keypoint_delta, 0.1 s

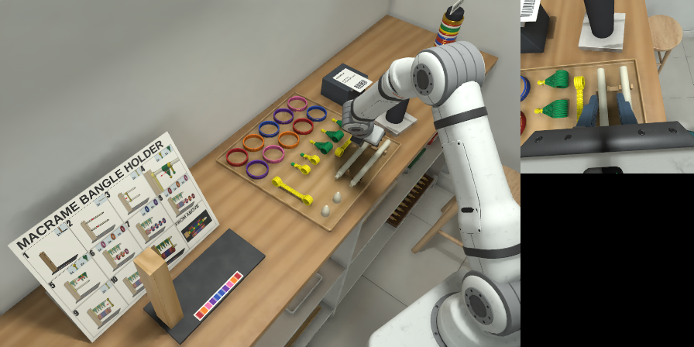R 325 947 948, 36 82 44, 78 0 -63, 31. Base. Camera 1015, 0 76 65, 100 0 0

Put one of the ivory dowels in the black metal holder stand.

R498503502500500500500501500
